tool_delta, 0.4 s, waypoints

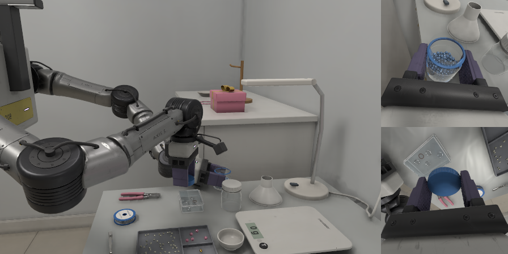R -17 309 677, 0 100 0, -28 0 -96, 51. L 97 373 819, 97 21 -13, -14 0 -99, 53. Camera 1160, 0 25 97, 100 0 0

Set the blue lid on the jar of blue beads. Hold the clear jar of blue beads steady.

R556381489500500455489 L500499500500500500489
